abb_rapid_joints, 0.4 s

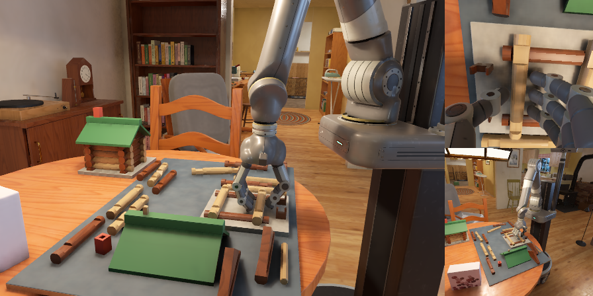R joints -22 21 -8 147 8 15 13, 353 74 55, 1 0 -100, 97 -23 1, 29, tips 0 -27 175, 30 25 178, 0 26 178, -30 25 178. Torso joints 731. Base. Camera 497 832 404, -5 -96 -27, -100 5 2
MoveAbsJ [-21.8,20.5,-7.7,146.6,7.6,14.5,13.2], vmax, fine, tool0;
g_MoveTo 29.5;
Set_thumb [0.0,-27.2,175.4];
Set_index [30.3,24.8,177.6];
Set_middle [0.0,25.6,178.1];
Set_ring [-30.3,25.3,177.8];
Set_torso [730.7];
Set_base [0.0,0.0,0.0];

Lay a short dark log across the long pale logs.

MoveAbsJ [-25.6,14.6,-11.7,144.8,1.8,23.5,14.3], vmax, fine, tool0;
g_MoveTo 29.8;
Set_thumb [0.0,-27.4,175.3];
Set_index [30.3,25.8,177.6];
Set_middle [0.0,25.8,178.0];
Set_ring [-30.3,25.4,177.8];
Set_base [-0.1,0.0,0.0];
